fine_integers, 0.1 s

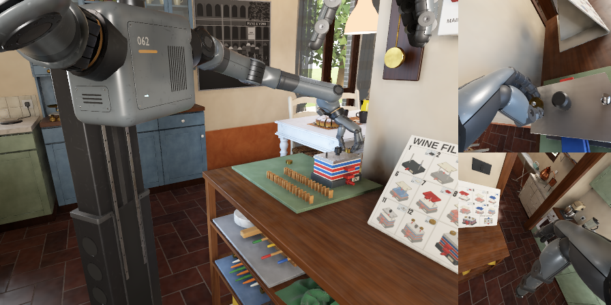R 554 -145 522, 0 0 -100, 100 0 0, 96, tips 17 -13 122, 29 106 123, 6 107 125, -18 107 121. L 506 671 139, 0 0 -100, -98 18 0, 20, tips 17 -30 123, 25 -66 124, 6 -68 125, -14 -61 121. Base. Camera 569 -581 499, -42 86 -30, 90 43 -3
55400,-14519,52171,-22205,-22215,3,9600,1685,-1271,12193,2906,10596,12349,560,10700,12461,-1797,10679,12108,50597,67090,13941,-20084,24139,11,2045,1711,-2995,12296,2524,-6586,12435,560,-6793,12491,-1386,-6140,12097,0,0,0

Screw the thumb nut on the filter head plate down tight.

55402,-14520,52167,-22206,-22216,2,9600,1682,-1267,12195,2905,10593,12350,560,10697,12462,-1797,10676,12109,50550,67113,14016,-19996,24228,40,654,1610,-3497,12095,2524,-6287,12335,560,-6596,12392,-1345,-6188,12099,1,0,4
